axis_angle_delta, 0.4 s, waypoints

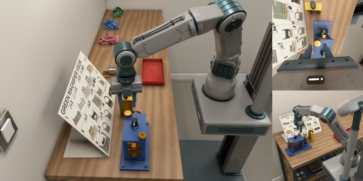R 503 270 1069, 0 1 -100, -99 -13 0, 39. Base. Camera 431 913 1684, 4 -76 -65, -100 -4 -2

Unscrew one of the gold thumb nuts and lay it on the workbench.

position: 0.0 0.6 -4.6; rotation: -0.04 0.01 -1.00 1.9
base: 0.0 0.0 0.0
